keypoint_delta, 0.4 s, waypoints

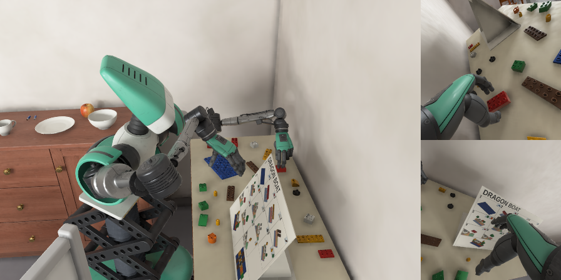R 42 737 1077, 0 100 0, 94 0 -33, 96, tips 15 -12 123, 21 106 124, 4 106 125, -13 107 122, -28 104 102. L 298 934 1400, 0 100 0, -5 0 100, 49, tips 15 -15 124, 23 -79 125, 6 -79 125, -10 -40 66, -22 -39 60. Base. Camera 1700, -1 50 87, 100 2 0

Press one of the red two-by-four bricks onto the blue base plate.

R500500500 L501519494500500493499500507t500497500i500504500m500502500r499500500l501500500
